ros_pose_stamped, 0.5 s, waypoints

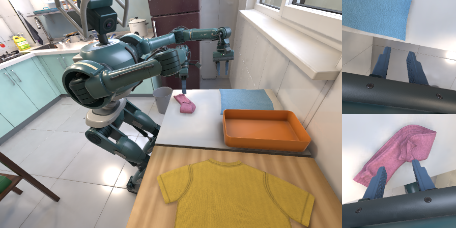R 355 87 830, 5 -40 -91, 20 -89 40, 47. L 566 236 865, 5 -17 -98, -100 3 -6, 30. Base. Camera 479 -653 1269, -22 75 -62, 97 19 -12
right_pose: {position: {x: 0.3553, y: 0.0871, z: 0.8304}, orientation: {x: 0.973, y: 0.103, z: 0.003, w: 0.207}}
right_gripper: {position: 0.0475}
left_pose: {position: {x: 0.5662, y: 0.2365, z: 0.8651}, orientation: {x: 0.691, y: -0.718, z: 0.081, w: 0.042}}
left_gripper: {position: 0.0304}
base: {forward: 0.0000, left: 0.0000, turn_left: 0.000}

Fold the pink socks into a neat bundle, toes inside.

right_pose: {position: {x: 0.3141, y: 0.1382, z: 0.8168}, orientation: {x: 0.954, y: 0.298, z: 0.005, w: 0.030}}
left_pose: {position: {x: 0.5660, y: 0.2364, z: 0.8649}, orientation: {x: 0.691, y: -0.718, z: 0.080, w: 0.042}}
base: {forward: -0.0002, left: 0.0000, turn_left: 0.000}
